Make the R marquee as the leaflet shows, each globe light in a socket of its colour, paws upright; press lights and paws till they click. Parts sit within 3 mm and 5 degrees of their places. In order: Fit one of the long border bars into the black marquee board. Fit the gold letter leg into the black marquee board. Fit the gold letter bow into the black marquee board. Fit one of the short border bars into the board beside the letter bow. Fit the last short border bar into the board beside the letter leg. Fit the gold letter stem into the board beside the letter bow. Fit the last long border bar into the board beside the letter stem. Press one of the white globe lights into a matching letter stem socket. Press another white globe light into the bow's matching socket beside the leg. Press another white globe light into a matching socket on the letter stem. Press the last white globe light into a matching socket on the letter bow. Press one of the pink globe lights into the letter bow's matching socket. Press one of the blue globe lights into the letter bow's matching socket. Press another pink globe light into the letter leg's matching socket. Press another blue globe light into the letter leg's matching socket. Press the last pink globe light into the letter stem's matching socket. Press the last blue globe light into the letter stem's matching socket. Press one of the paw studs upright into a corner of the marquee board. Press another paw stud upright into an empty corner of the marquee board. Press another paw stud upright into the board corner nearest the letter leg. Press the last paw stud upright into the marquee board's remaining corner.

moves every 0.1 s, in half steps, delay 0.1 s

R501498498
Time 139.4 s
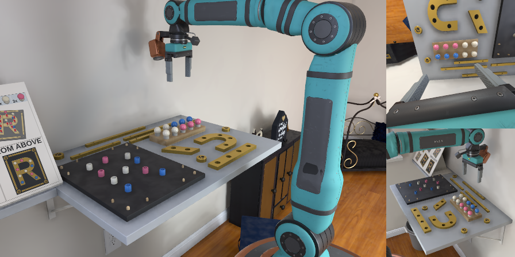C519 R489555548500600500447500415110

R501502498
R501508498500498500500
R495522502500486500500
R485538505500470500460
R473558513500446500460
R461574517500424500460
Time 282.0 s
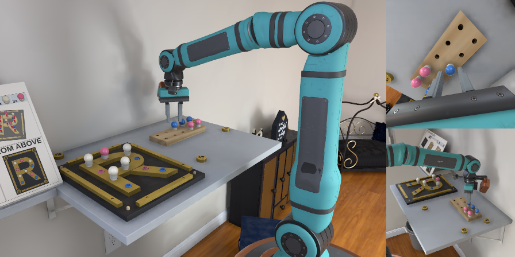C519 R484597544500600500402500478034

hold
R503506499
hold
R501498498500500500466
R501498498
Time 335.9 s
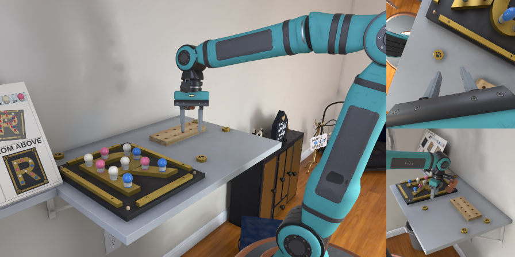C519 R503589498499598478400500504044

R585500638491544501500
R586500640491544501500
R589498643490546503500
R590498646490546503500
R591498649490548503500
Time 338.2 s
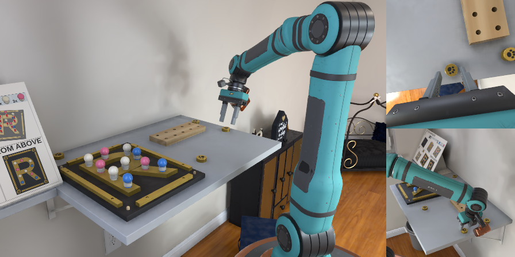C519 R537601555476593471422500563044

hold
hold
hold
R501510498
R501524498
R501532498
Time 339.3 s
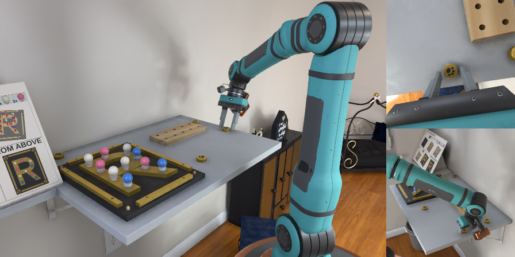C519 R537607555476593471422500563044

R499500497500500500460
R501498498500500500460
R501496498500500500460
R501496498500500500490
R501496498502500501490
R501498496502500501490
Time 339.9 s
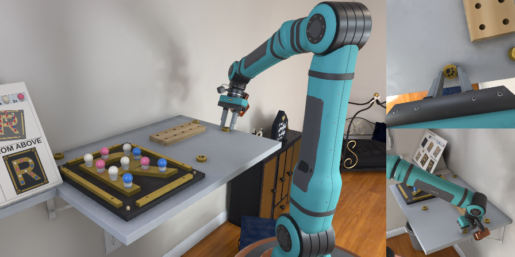C519 R537607555476593470422500563033

hold
hold
hold
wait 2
R499482497
R494462493
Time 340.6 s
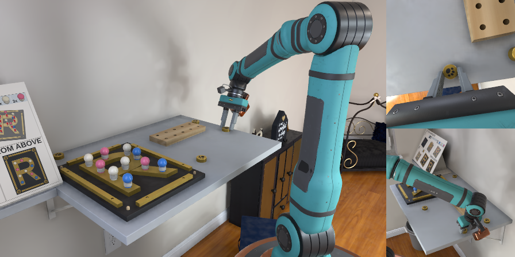C519 R537607555476593471422500563033

R474434479500496500500
R449412460500492500500
R418406437500488500500
R390412419500486500500
R373436404498484499500
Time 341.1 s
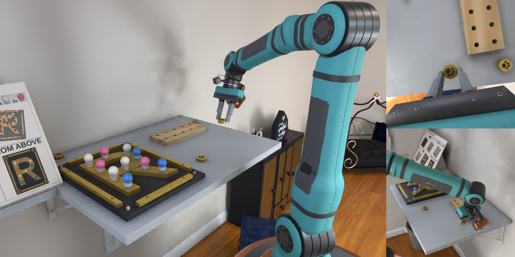C519 R530595551478593471420500561033

R363462400497482501500
R361482397497482501500
R361492397499482502500
R361496395499482502500
R361498395499482502500
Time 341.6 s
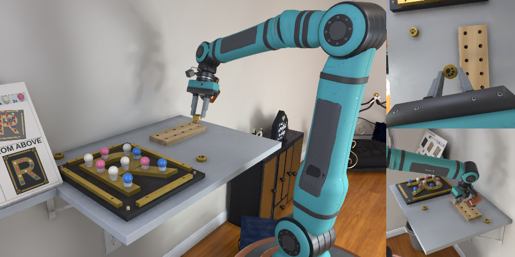C519 R504587532482593468414501551033

R359498394499482504500
R359500396499482504500
R359500396499482504500
R361498397497482501500
R361500397497482501500
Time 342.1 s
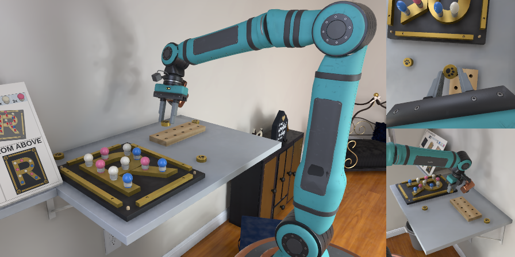C519 R476587511486593466408500539033

R361498397497482501500
R361500397499482502500
R359498394499482502500
R359500394499482502500
R361500397497482501500
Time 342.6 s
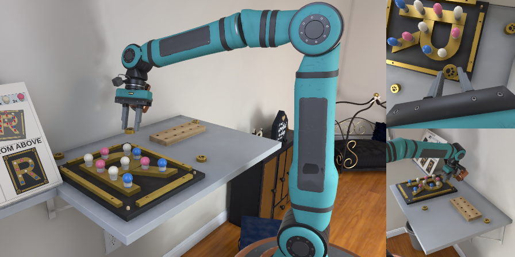C519 R448587491491593465404501527033

R361500397497482501500
R362500397497482501500
R365504401499482502500
R374512406499484502500
R399530425497488501500
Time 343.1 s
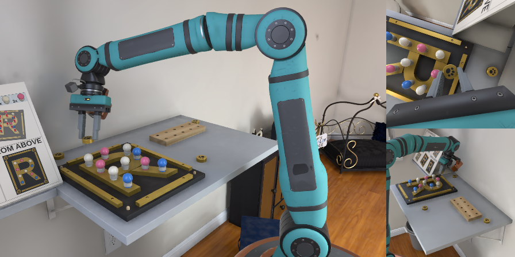C519 R421587471495593464401501515033

R429550446497492501500
R460556471
R482552486
R495534496
R500518500
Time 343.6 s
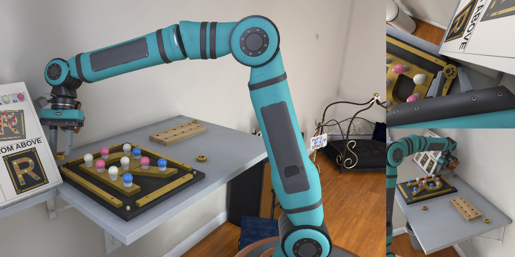C519 R406596460497593463400501509033

hold
hold
hold
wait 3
R505496504
hold
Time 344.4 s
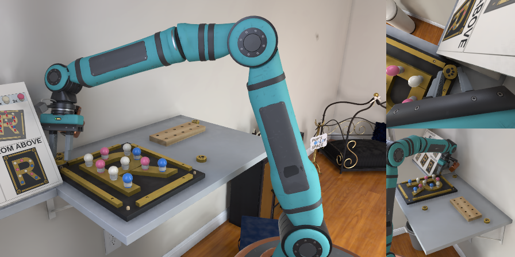C519 R406598460497593463400500509033

hold
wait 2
R504506501
R504514501
R504514501
hold
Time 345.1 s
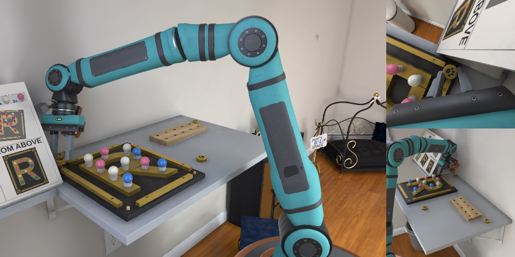C519 R406599461497593463400500509033

R503502499
hold
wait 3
R503500499500498500500
R503502499
R503506499
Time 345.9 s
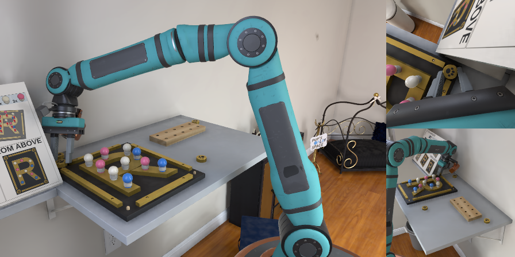C519 R406601460497593463400500509033

R504510501
R504514501
R502516501
R502518501
R502516501
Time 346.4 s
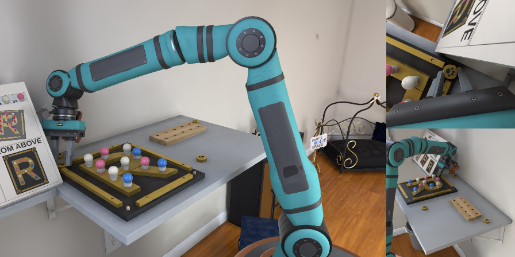C519 R406603460497593463400500508033

hold
hold
hold
R503502499
R504494500
R504492500
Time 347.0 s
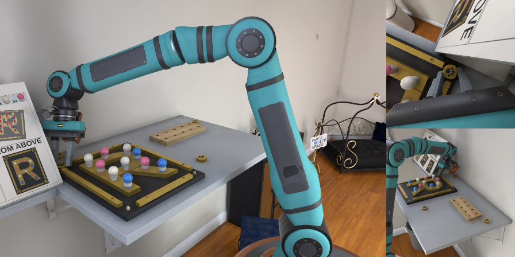C519 R406603460497592462400500508032

hold
hold
R504494501500500500510
R504496501500500500507
hold
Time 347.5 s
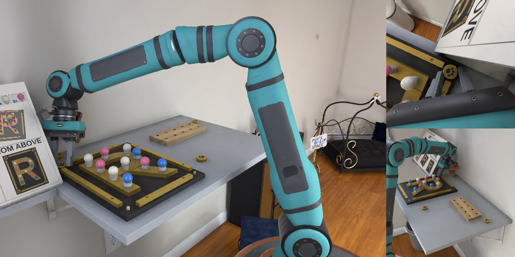C519 R406603460497593463400500508041

hold
hold
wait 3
R503478499
R504456500502498501500
R516428504506490500500
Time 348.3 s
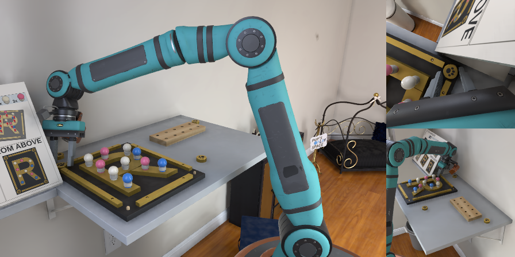C519 R406603460497593463400500508040

R533414509515476500500
R558426517527456502500
R577448522541438506504
R584474527549424511500
R580488532552418515500
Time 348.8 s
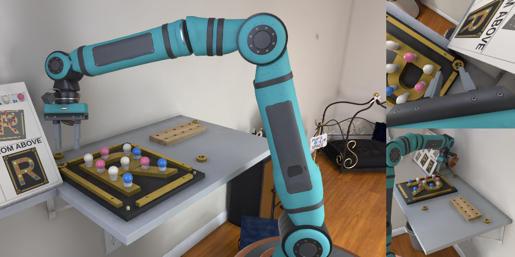C519 R413590463502597475401499488044

R560494537552414521500
R540496540550414526500
R511496543547414534500
R483498547542414541500
R452498550538414545500
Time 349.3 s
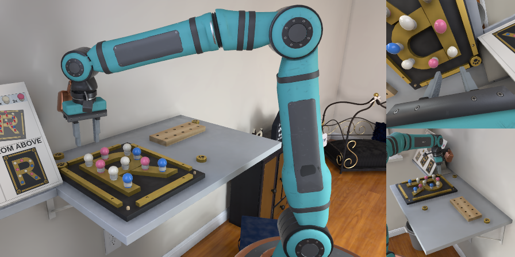C519 R424589470492599509424499435044

R429498553532414549500
R407498553525418551500
R397496551517422550500
R394498550511430548500
R399502548506438543500
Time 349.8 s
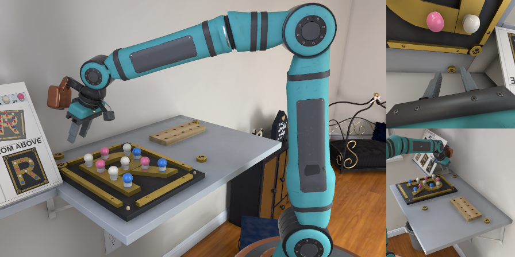C519 R410589479454588512473499404044

R412514542504450538500
R438538531502466527500
R464556520500482517500
R484562509
R495552502
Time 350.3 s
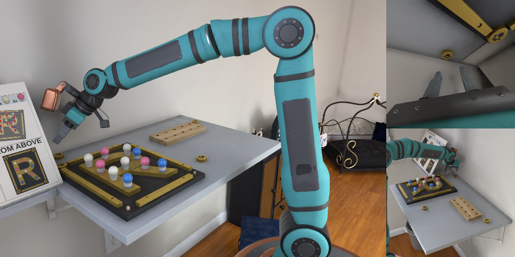C519 R394594486434575496506500400044

R500534500
hold
hold
hold
hold
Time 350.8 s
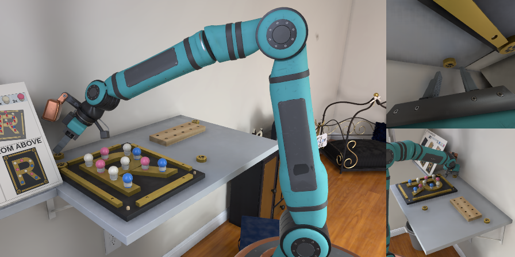C519 R393601487433574495507500400044

R502510501
R503520499
R503528499500502500500
R503526499
R502518501
hold
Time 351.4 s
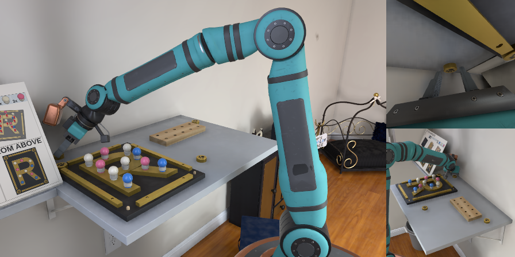C519 R393605487433574496506500400044

hold
hold
R502498501500500500460
R502498501500500500460
R502498501500500500460
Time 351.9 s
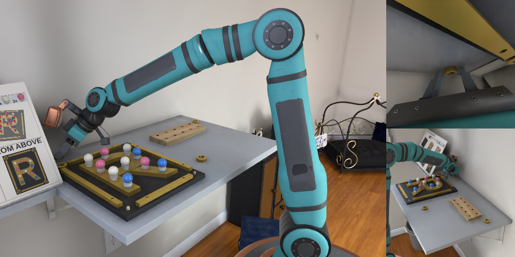C519 R393607487433574496506500400034

R503498499500500500490
R503498499500500500490
R503498499500500500490
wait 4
R502484501
R506468502
R523446507500504500500
R548436515500510500500
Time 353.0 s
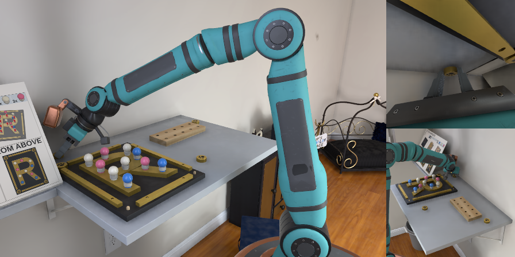C519 R393605487433574496506500400032

R586442528500518500500
R620460540500526500500
R647478548500532500500
R660490553502534501500
R664496553502536501500
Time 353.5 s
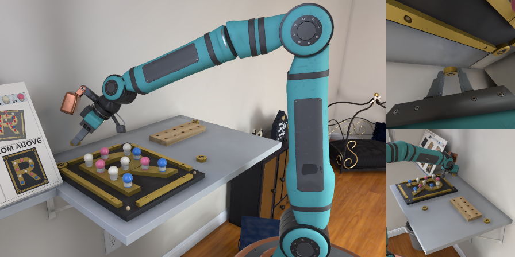C519 R410596492433574504493499400032

R662500552501536498500
R645500547501532498500
R622502540501526498500
R583504529501518498500
R550508516
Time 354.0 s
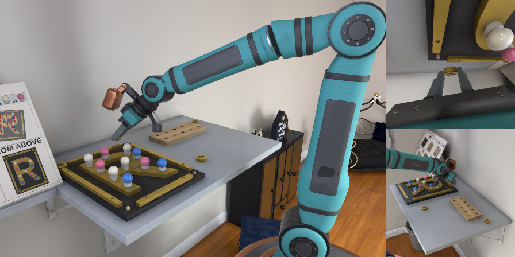C519 R440596502435574519472499404032

R521510506
R508506501
hold
hold
hold
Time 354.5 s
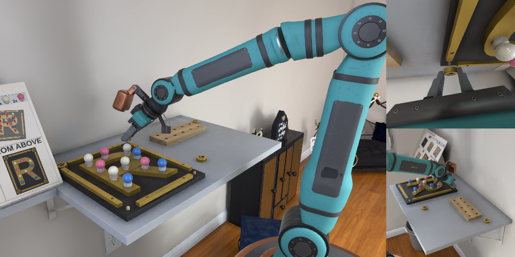C519 R446598504437575522467500406032

hold
hold
R501500498
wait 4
R501506498
R501514498500502500500
R501514498
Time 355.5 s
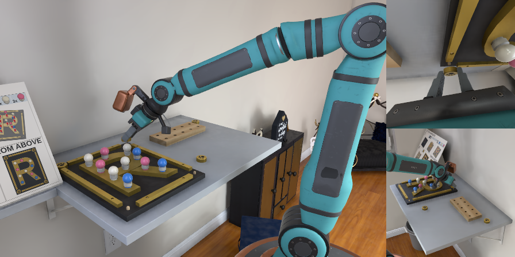C519 R446598504437575522467500406032

hold
R503502499
hold
hold
hold
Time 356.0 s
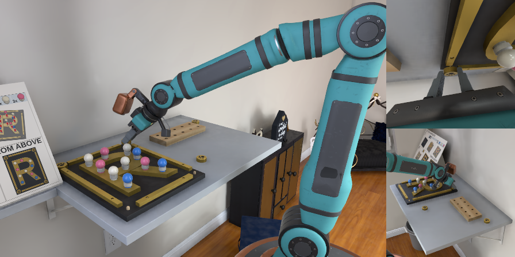C519 R446600504437575522466500406032

R502502501
R502506501
R502512501
R502516501
R503518499
R503518499
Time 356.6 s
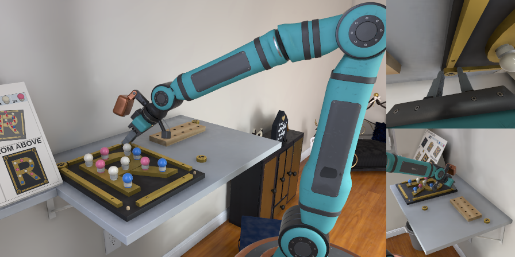C519 R446602504437575522466500406032

R503516499500500500500
hold
hold
hold
R503504499
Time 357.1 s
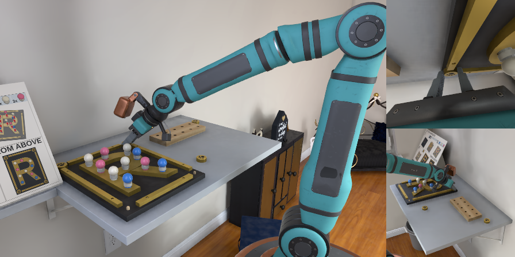C519 R446603504436573523466500406032

R503494499
hold
R503492499
hold
hold
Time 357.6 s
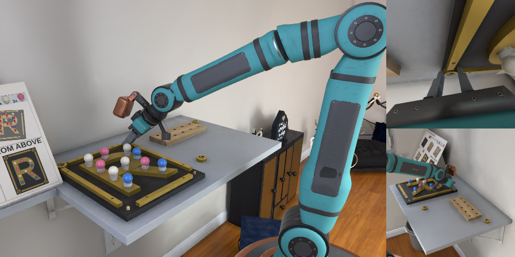C519 R446603504437575523466500406032

R503496499499500502510
R503498499499500502508
hold
hold
hold
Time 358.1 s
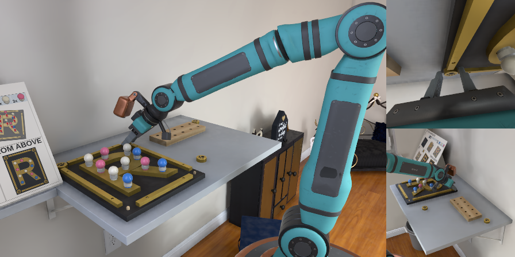C519 R446603504437574522466500406040

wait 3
R500488500
R503476503501496498500
R515464517500486496500
R529456531499474491500
R541462549497460486500
